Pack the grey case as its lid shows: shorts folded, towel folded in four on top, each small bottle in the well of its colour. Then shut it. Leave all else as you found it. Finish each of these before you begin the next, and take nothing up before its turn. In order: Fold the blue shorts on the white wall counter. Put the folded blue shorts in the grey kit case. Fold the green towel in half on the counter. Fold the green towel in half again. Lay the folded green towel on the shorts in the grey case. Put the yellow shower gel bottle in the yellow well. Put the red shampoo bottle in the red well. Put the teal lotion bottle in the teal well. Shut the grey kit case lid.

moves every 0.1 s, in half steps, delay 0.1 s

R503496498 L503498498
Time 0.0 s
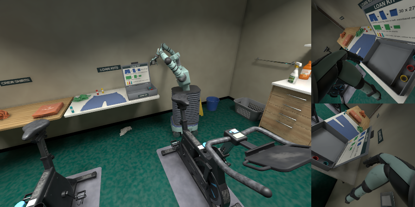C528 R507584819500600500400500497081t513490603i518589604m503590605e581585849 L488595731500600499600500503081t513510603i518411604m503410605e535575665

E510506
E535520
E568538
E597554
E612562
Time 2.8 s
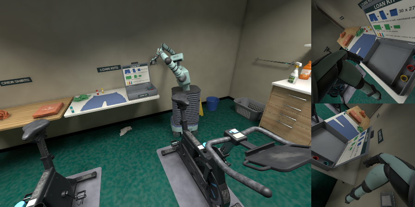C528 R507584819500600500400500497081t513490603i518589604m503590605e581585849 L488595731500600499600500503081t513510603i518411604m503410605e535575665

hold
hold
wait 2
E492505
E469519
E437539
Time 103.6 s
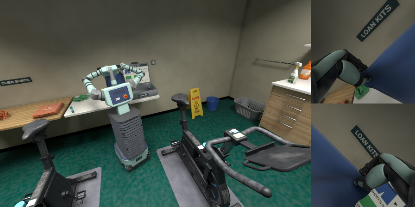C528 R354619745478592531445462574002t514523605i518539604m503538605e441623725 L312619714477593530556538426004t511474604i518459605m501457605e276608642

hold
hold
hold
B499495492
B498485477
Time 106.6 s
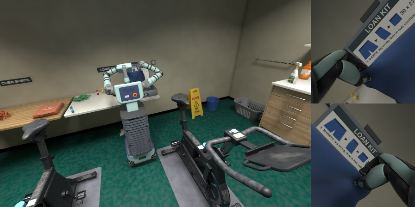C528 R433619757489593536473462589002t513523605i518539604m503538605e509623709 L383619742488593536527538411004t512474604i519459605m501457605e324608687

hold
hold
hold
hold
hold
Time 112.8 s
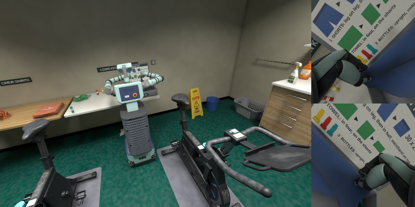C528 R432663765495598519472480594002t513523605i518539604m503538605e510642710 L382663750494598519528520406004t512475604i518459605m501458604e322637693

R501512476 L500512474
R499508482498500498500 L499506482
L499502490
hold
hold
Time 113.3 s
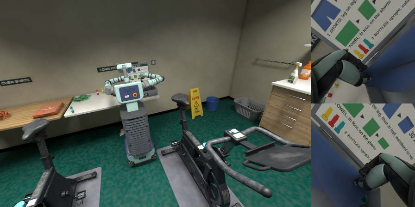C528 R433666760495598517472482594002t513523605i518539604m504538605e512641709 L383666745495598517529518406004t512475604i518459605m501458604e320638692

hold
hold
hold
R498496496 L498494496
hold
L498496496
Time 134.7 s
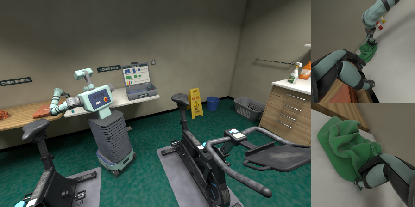C528 R198707734499600501424499565011t512526605i517552606m504548606e288662697 L189670655498599517512517402042t512488604i518433605m503433605e201670564

Rt500508499i500493499m500493499
Rt501503499i500496500m500493499
Rt502511497i500493498m500495498
Rt503525490i499485493m501490494
Rt505536482i498478489m501487492
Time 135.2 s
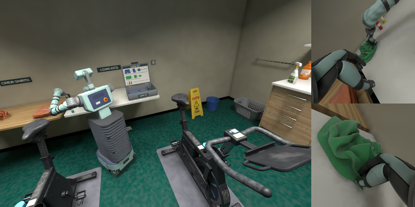C528 R198707734499600501424499564005t512528605i518547606m503543607e288662697 L189670655498599517512517402042t512488604i518433605m503433605e201670564

Rt506538480i498478488m501486492
hold
Rt506536480
R503504498t506536480
R502504499
hold
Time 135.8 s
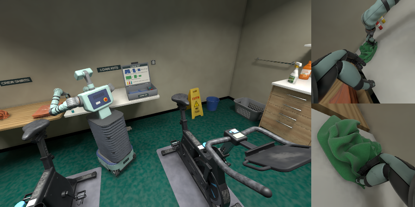C528 R198707734500600501424499565001t512530605i518544605m504544607e288662697 L189670655498599517512517402042t512488604i518433605m503433605e201670564

R503504501
hold
R503502501
hold
R503504501m501485491
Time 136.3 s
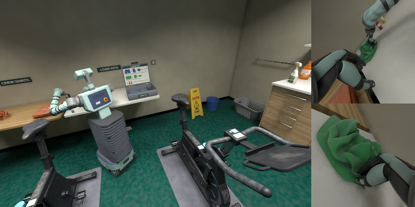C528 R198707734500600501424499564001t512530605i518544605m504544607e287661697 L189670655498599517512517402042t512488604i518433605m503433605e201670564

R503502501
R503502501
R503502501t506536480
R503502501
hold
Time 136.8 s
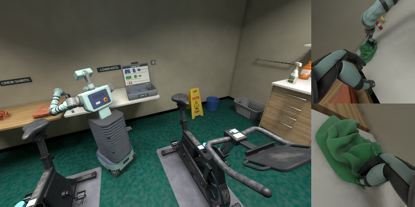C528 R197707735500600501424499564001t511531605i518544605m503544606e286660696 L189670655498599517512517402042t512488604i518433605m503433605e201670564

R504502499
R503502501
hold
hold
R511496495
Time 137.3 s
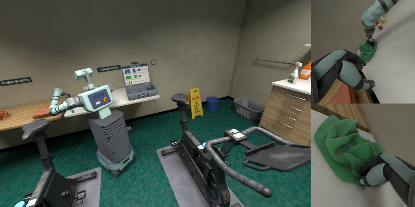C528 R197707735500600501424499564001t511531605i518544605m503544606e285660695 L189670655498599517512517402042t512488604i518433605m503433605e201670564

R516490492
R524480489
R531470484
R532470483
R531474482
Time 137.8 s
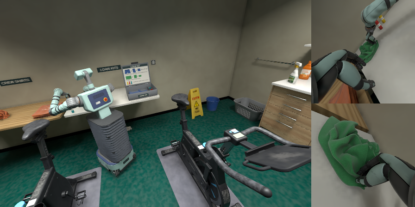C528 R201703733500600501424499564001t511531605i518544605m502544606e292663701 L189670655498599517512517402042t512488604i518433605m503433605e201670564

R531480482498502501500
R533486481498506501500
R533490478500508500500
R532490476500508500500
R534492475500508500500
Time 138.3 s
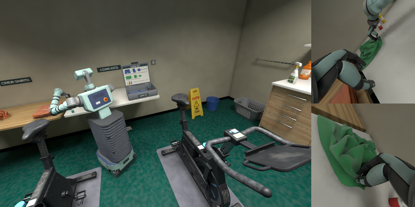C528 R209699728499600502426498567001t511531605i518544605m502544606e301668706 L189670655498599517512517402042t512488604i518433605m503433605e201670564

R537494476500508500500e521510510
R535492474500508500500e521508510
R532492476500508500500
R526494481500508500500
R519496485500506500500
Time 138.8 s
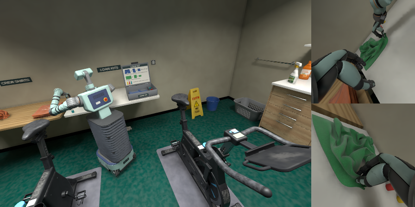C528 R218698721498600503431496573001t511531605i518544605m502544607e308671709 L189670655498599517512517402042t512488604i518433605m503433605e201670564

R512496492 L502498499
hold
hold
hold
hold
R511496491
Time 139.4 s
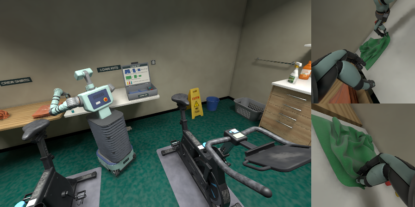C528 R220698719498600503433496574001t511531605i518544605m502544607e310672709 L189670655498599517512517402042t512488604i518433605m503433605e201670564

R519496482500502500500
R528498477500504500500
R533498471500504500500
R538498467499506498500
R538498467499506498500
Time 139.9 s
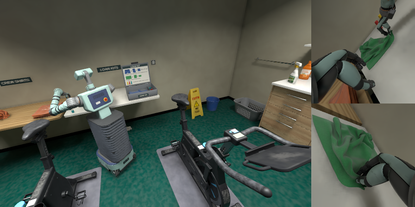C528 R226698715498600503435496576001t511531605i518544605m502544607e313675710 L189670655498599517512517402042t512488604i518433605m503433605e201670564

R537500466500504500500
R537498466500504500500
R537498468499506498500
R537500468499506498500
R538500467499506498500
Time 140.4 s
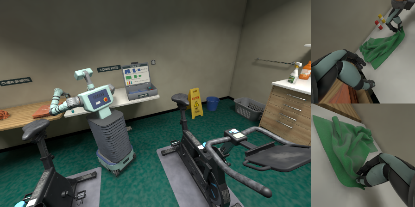C528 R236698706497600503439496579001t511531605i518544605m502544607e318679709 L189670655498599517512517402042t512488604i518433605m503433605e201670564

R537498466
R537498466499504498500
R537498468500506500500
R537498468500506500500e507498503
R535498467499506498500e506482513
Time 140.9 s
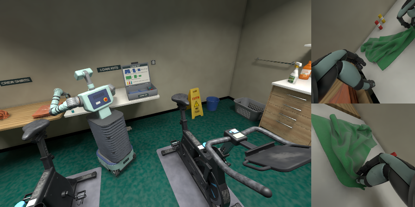C528 R246698697497600503443496582001t510531605i518544605m502544607e322682709 L189670655498599517512517402042t512488604i518433605m503433605e201670564

R535498467e503468519
R537498468499504498500e503462522
R531498474499504498500e499464517
R521498481499504498500e496472512
R512496489
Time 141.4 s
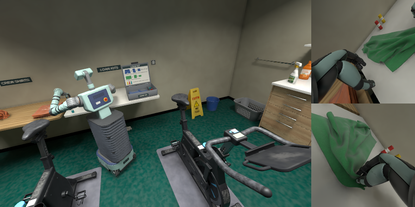C528 R255699688498600503446496584001t510531605i518544605m502544607e324674714 L189670655498599517512517402042t512488604i518433605m503433605e201670564

hold
hold
hold
hold
hold
Le498494497
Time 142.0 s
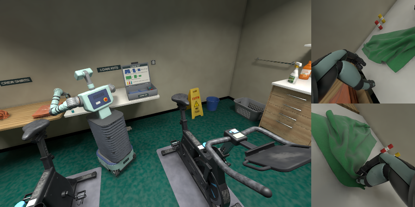C528 R256699687498600503447497585001t510531605i518544605m502544607e323672715 L189670655498599517512517402042t512488604i518433605m503433605e201670564

Le488470482
Le479448468
L502496499e479438466
Le483434471
Le488434474
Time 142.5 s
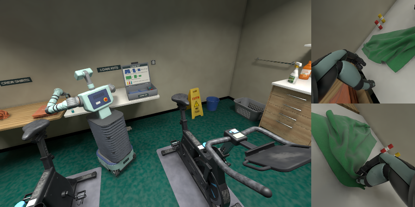C528 R256699687499600503447497585001t510531605i518544605m502544607e324672715 L189671655498599517512517402042t512488604i518433605m503433605e197660558

Le492454484
hold
hold
L502496499
hold
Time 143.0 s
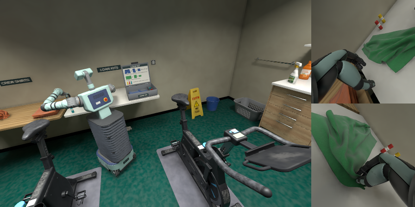C528 R256699687499600503447497585001t510531605i518544605m502544607e323672715 L189670655498599517512517402042t512488604i518433605m503433605e195650554

L504498499t500498500i500502500m500502500
L508506509t500496500m500501500
L515518519497500499500t500499500i500501500m500501500
L525530534494500499500
L531538547494500499500
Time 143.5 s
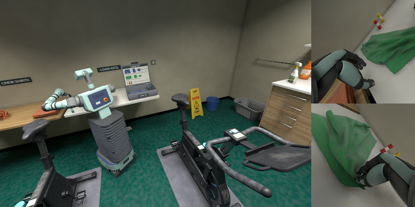C528 R256699687499600503447497585001t510531605i518544605m502544607e323672715 L191674658499599515512515402039t513486604i518435605m504434605e195651556

L534544552493500500500
L533546550493500500500
L531548542493500500500
L528550534493500500500
L522556526493500500500
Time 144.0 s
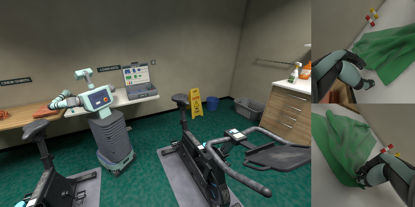C528 R256699687498600503447497585001t510531605i518544605m502544607e323672715 L199688672500600508512508401040t512487604i518435605m504434605e198656571

L517560518493500500500
L513554508494500499500
L508538504497498499500
L506518501498500501500
L504504499
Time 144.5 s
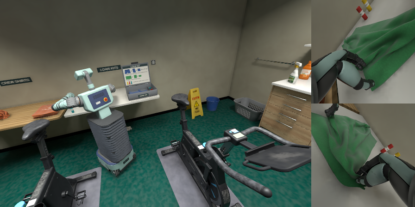C528 R256699687498600503447497585001t510531605i518544605m502544607e323672715 L203702675500600502512502401040t512487604i518435605m504434605e201662577

L502498499500500500500
hold
Lt500501500i500499500m500499500
L502502496
L502508496
L501514497t500501500
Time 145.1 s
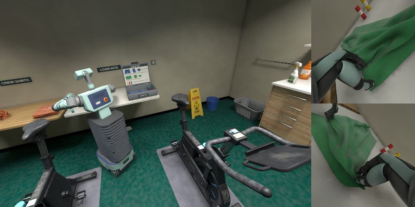C528 R256699687498600503447497585001t510531605i518544605m502544607e323672715 L203703675500600502512502401041t512487604i518434605m504434605e201663578

L502518496
L502516496
L501512497
hold
hold
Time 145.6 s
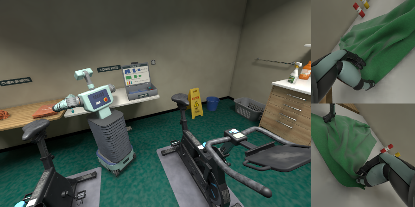C528 R256699687498600503447497585001t510531605i518544605m502544607e323672715 L203707675500600502512502401041t513488604i518434605m503434605e202666577

hold
Lt500498500i500502500m500502500
Lt500495500i500505500m500505500
L502502499
Li500504500m500504500
Lt500496500i500504500m500504500
Lt500496500i500504500m500504500
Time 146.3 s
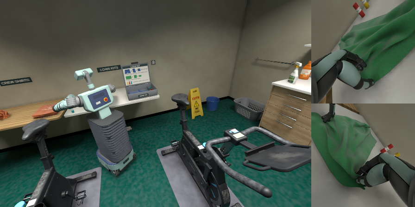C528 R256699687498600503447497585001t510531605i518544605m502544607e323672715 L203707675500600502512502401034t512484604i518438605m503438605e202666577

Lt500496500i500504500m500504500
Lt500495500i500504500m500504500
Li500504500m500504500
Lt500495500i500505500m500504500
Lt500495500i500505500m500504500
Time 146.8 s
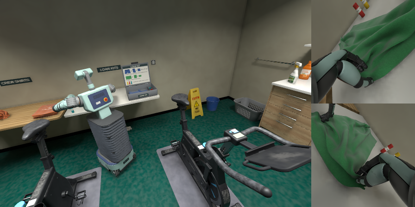C528 R256699687498600503447497585001t510531605i518544605m502544607e323672715 L203707675500600502512502401024t512480605i518444605m503444605e202666577

Lt500495500i500505500m500504500
Lt500495500i500505500m500504500
Lt500494500i500506500m500504501
Lt500494500i500506500m500504501
Lt501493499i500507499m500505500
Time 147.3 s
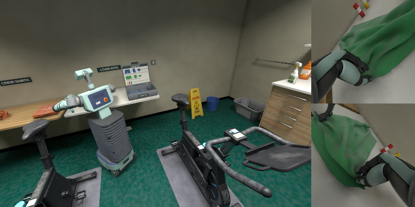C528 R256699687498600503447497585001t510531605i518544605m502544607e323672715 L203707675500600502512502401012t512475605i518450606m503450605e202666577

Lt501493499i500507499m500506499
Lt501493500i500507499m500506500
Lt501498500i500506499m500505500
Li500507498m500506500
Lm500507499
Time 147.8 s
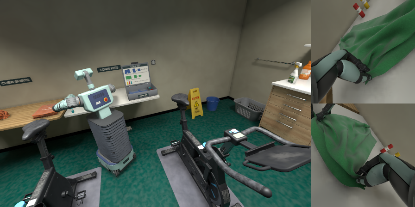C528 R256699687498600503447497585001t510531605i518544605m502544607e323672715 L203707675500600502512502401004t512472606i518456606m503456606e202666577

Lt502483495i499509496m500504497
Lt504470488i497516492m501507495
Lt506459479i496523487m501511493
Lm501512493
hold
